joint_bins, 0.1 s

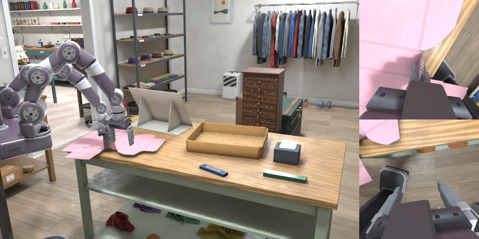R joints 26 18 25 104 10 30 -61, 403 -335 942, 9 5 -99, 44 -90 -1, 94. L joints -29 44 30 74 8 25 -30, 468 -49 816, 8 -11 -99, -79 -62 1, 6. Torso joints 706. Base. Camera -316 -1711 1514, 59 75 -30, 78 -62 -2

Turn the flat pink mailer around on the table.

128 128 128 128 128 128 128 255 130 137 123 119 123 134 145 0 128 128 128 128
